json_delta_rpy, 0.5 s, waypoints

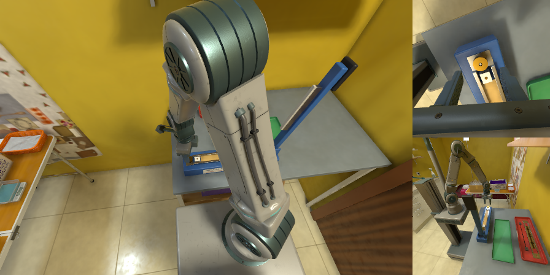R 379 160 131, 3 -2 -100, 97 -25 3, 55. Base. Head -8 54. Camera -4 140 760, 58 -8 -81, -14 -99 0

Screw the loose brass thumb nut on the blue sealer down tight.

{"arm": {"position": {"x": 21.4, "y": -31.0, "z": 73.7}, "rotation": {"roll": -7.6, "pitch": -6.8, "yaw": 19.2}, "grip": 0.57}}
